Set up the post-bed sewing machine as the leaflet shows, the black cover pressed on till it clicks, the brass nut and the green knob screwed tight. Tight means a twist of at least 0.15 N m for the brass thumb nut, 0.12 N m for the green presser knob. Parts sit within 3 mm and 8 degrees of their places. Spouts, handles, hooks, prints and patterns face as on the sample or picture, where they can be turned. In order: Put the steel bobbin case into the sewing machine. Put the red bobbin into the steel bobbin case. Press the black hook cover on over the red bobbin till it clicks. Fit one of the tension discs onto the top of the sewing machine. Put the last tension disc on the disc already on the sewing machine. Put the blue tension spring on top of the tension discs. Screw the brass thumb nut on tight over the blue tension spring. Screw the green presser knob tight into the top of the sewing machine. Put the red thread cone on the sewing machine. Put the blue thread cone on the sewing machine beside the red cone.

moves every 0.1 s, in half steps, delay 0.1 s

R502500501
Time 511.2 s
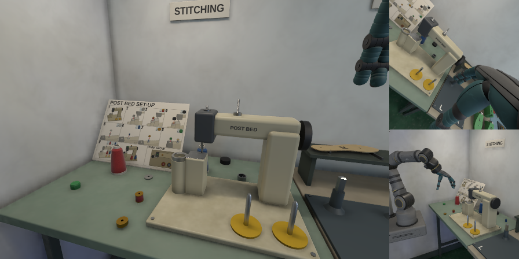C515 R540497287500600500533500594081t513490603i520589604m505590605e461462234

hold
Ri501500500
Rm501500500
Ri502500500m502500500
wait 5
R500494502
R500480502e500482500
R500462502e500464500
R502448501e500448500
R502446501e500444500
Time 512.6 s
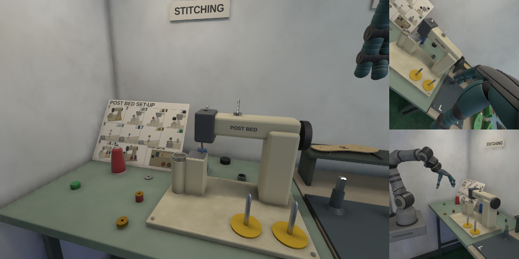C515 R540493287500600500533500594081t513490603i520589604m505590605e461457234

R502456501e500450500
R502472501e500466500
hold
hold
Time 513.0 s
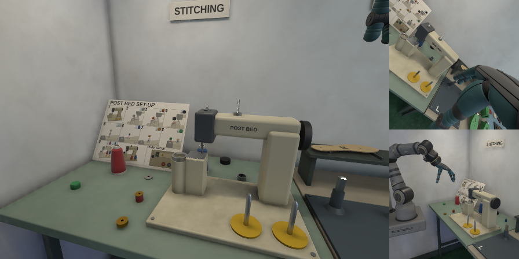C515 R540487287500600500534500594081t513490603i520589604m505590605e461450234

hold
hold
B504503500
B510508500
B519515500
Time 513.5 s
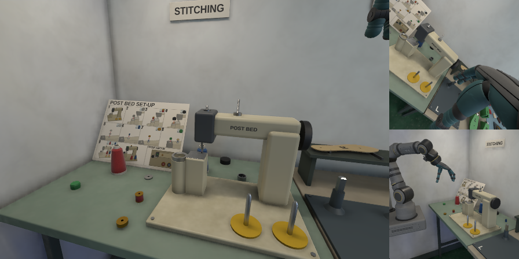C515 R539486288500600500534500594081t513490603i520589604m505590605e461450236

B528521500
R499500504 B536527500
B542532500
B548536500
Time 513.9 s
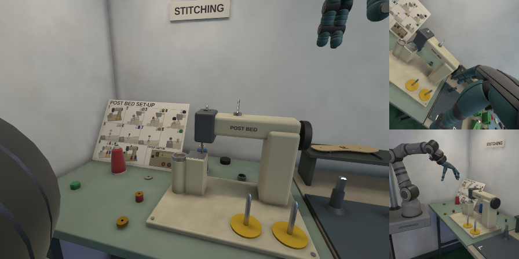C515 R534486304500600500533500594081t513490603i520589604m505590605e456450252

B553539500
B557542500
B558544500
B559545500
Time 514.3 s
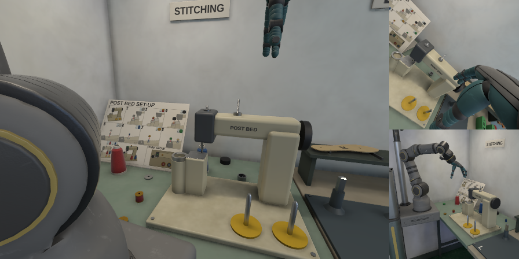C515 R526486331500600500533500594081t513490603i520589604m505590605e448450278

B559545500
B557543500
B554541500
B550537500
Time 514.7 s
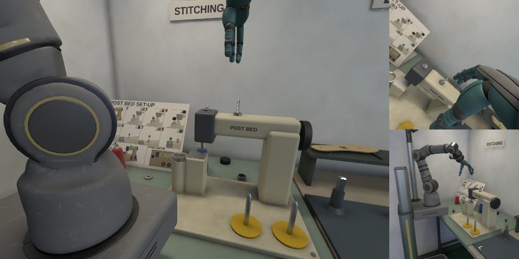C515 R517486358500600500533500594081t513490603i520589604m505590605e439450305

B544534500
B537528500
B530523500
B522516500
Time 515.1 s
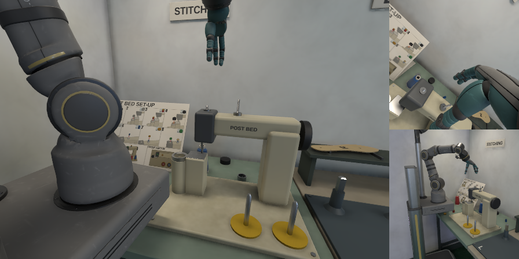C515 R511486377500600500533500594081t513490603i520589604m505590605e433450324

B514510500
hold
hold
hold
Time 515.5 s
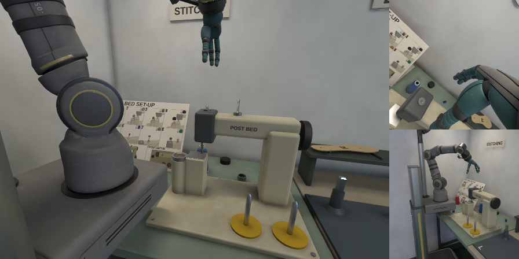C515 R510486381500600500533500594081t513490603i520589604m505590605e432450328

hold
hold
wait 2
R511492504500504500500
R525488509498508500500t500502501i500495501m500497500
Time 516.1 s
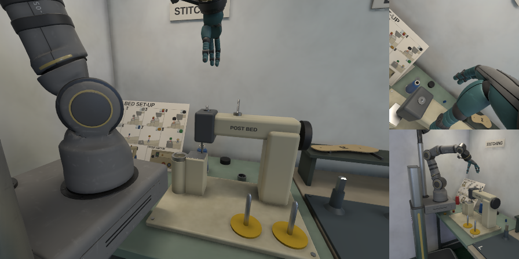C515 R510486381500600500533500594081t513490603i520589604m505590605e432450328

R549492515498516499500t500508501i500489501m500492500
R571506522496526499500t500512501i500486501m500488500
R593526529495536497500t500512501i500488500m500488500
R607544536493542497500i500489500m500488500
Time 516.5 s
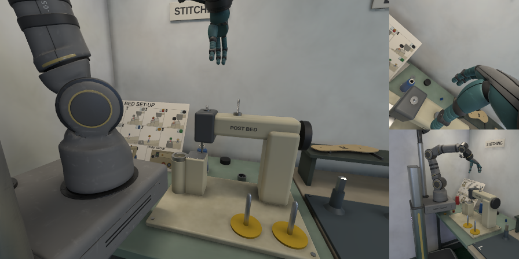C515 R518486383500600498543501590069t513497604i520577606m505581605e439448332

R613562541493546496500t500506499i500496500m500488500
R609574544493548497500t500503498i500496500m500495500
R601588544493548497500t500507499i500497500m500495500
R591598544491548498500t500503500i500496500m500497500
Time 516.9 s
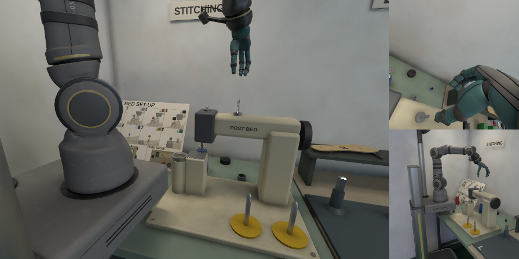C515 R536496389500600494565504576051t513506605i520570606m505569605e452447339

R580608545491546498500t501517499i499489499m500489498
R570616545491546498500t500503500i500499500m500499500
R558622544491546498500t500512498i500496499m500496499
R549628542492548500500t499495500i501505500m500505501
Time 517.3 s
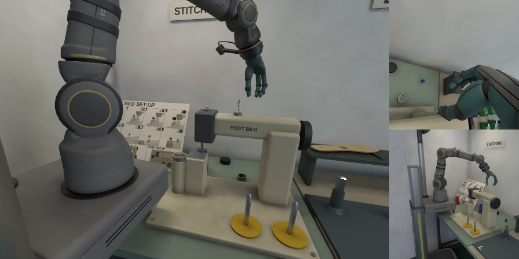C515 R549513396498599489583508555035t513516604i519563605m505563605e466449347

R538628538492548500500
R529630534492548500500
R520626530492546500500
R510622526492546502500
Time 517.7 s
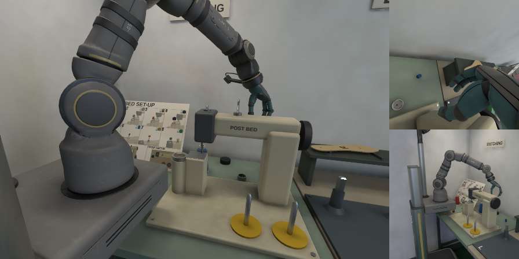C515 R556535402493599485595511530042t512512604i520567605m505567605e477456358

R503612520492548502500
R495604514495548503500
R489594507495548503500
R482588502495548503500
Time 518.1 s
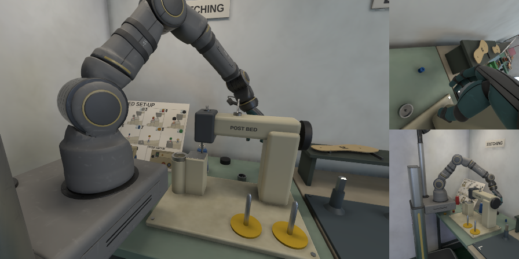C515 R556554405487598484599514503043t512511604i520567605m505567605e482465371

R479582499495548503500
R474580496495548503500
R470580493497548505500
R469580489497546505500e516546531
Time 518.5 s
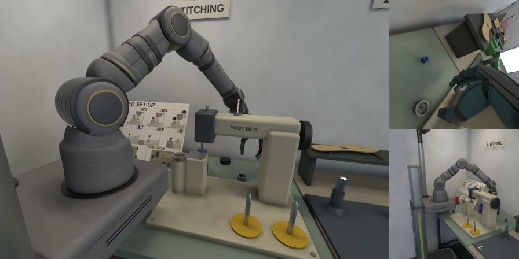C515 R552568405481597486596515475043t512511604i520567605m505567605e484473379

R471576490499538504500
R479566491499526502500
R488544493499514502500
R495522497
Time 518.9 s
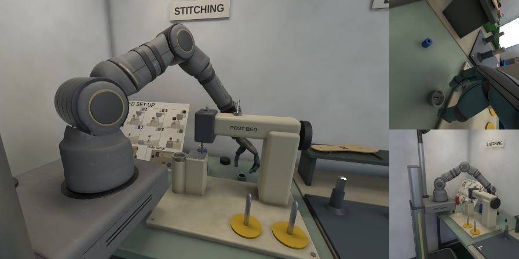C515 R547580404476596489588517456043t512511604i520567605m505567605e486480383

R500506500500502500500
hold
hold
hold
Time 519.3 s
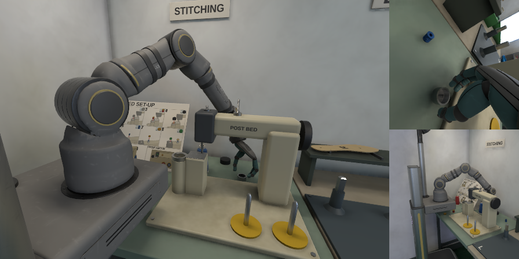C515 R547582404475596489587517454043t512511604i520567605m505567605e486480383

R500508502
R502516501
R502524501
R502524501
hold
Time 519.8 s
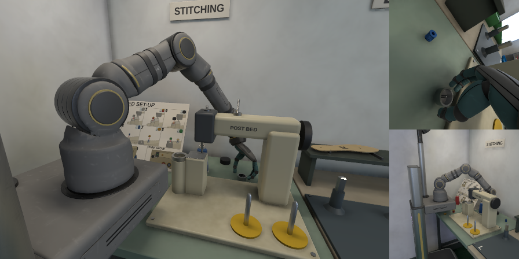C515 R547585404475596489587517454043t512511604i520567605m505567605e487483384

R500508502
hold
Rt501504500i500497500m500497500
Rt501506500i500495500m500495500
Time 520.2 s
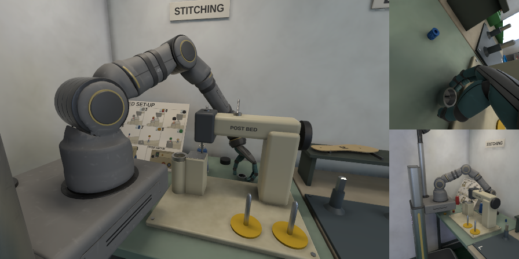C515 R547586404475596489587517454042t512512604i520567605m505567605e487483385

Rm500495500
Rt500505500i500495500m500495500
Rt500504500i500495500m500495500
Rt500504500i500495500m500495500
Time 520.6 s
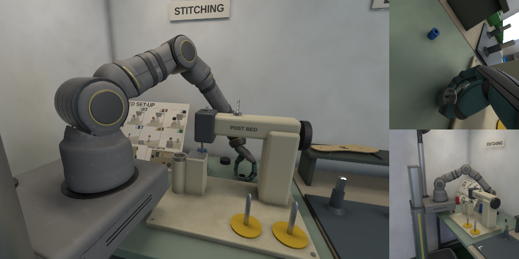C515 R547586404475596489587517454031t513517605i520561605m505561605e487483385

Rt500499500i499500500m500495500
Rt500503499i499499500m500499499
Rt500506499m500499499
Rt500507499i500498500
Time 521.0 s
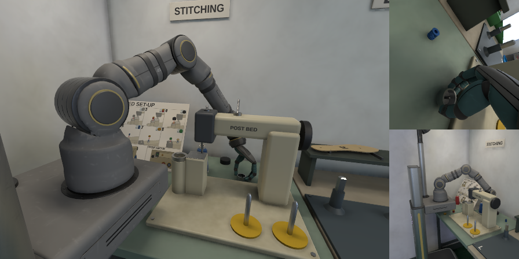C515 R547586404475596489587517454030t513517604i520560605m505559605e487483385

Rt500507499i500497499m500497499
hold
Rt500505499
hold
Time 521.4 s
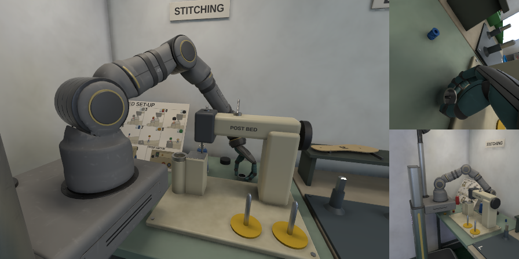C515 R547586404475596489587517454029t513518604i520560605m505559605e487483385

hold
R496486501500496500500
R491472504500492500500
R484454510500486500500
R475442516500480500500
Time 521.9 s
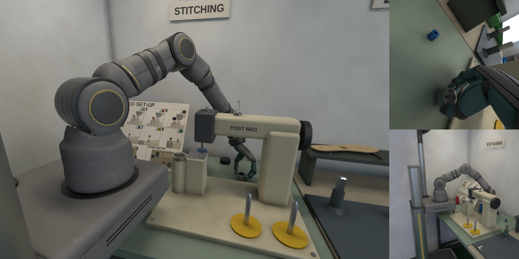C515 R546583404476596489589517457029t513518604i520560605m505559605e486480384

R463422527500470500500
R451406534500460500500
R442394541500454502500
R436390544499450502500
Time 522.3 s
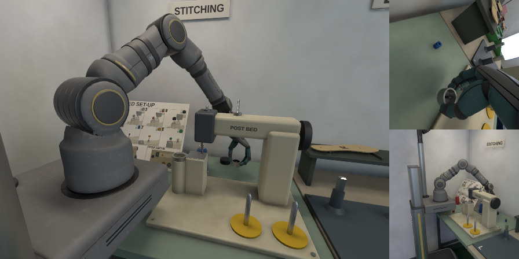C515 R539569410479596484596517476029t513518604i520560605m505559605e478469379

R435388548499450502500
R434388551498450500500
R434388551500450500500
R434388551500450500500
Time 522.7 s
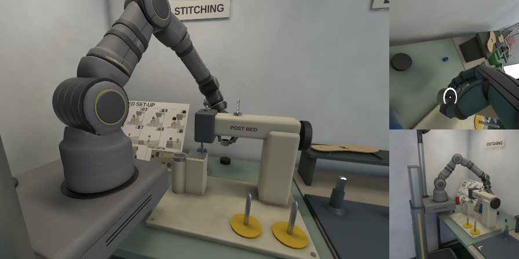C515 R528550417484596478598517505029t513518604i520560605m505559605e469458371

R434386551500450500500
R433384549500452500500t501506499
R433382547500452502500
R434380542500452502500
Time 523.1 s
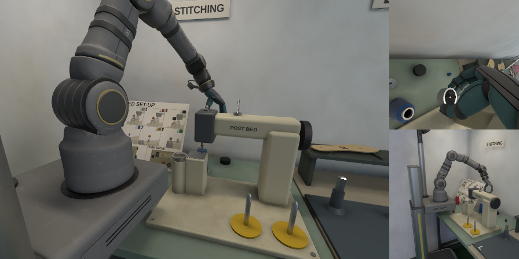C515 R517531426491596475593517533029t513518604i520560605m505559605e462452362

R435382540499450502500
R437390536500452500500
R445418527500458500500
R456448521500466500500
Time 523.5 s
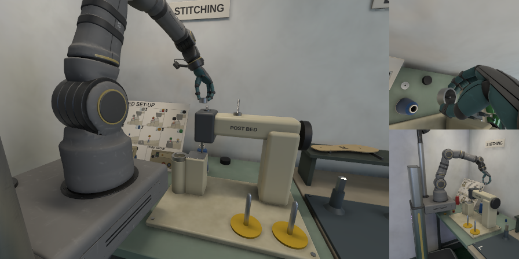C515 R506512432499596473580517557029t513518604i520560605m505559605e458449356

R474476512
R489490507
hold
hold
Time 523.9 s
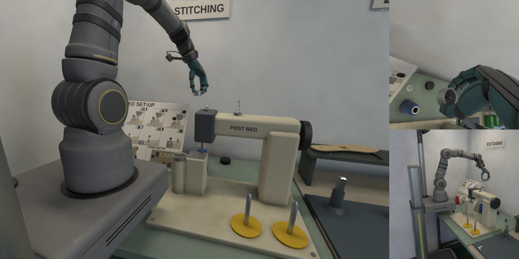C515 R503509433501596473575517564029t513518604i520560605m505559605e457449354

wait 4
R504500501
hold
hold
R502500500500498500500
R500500500
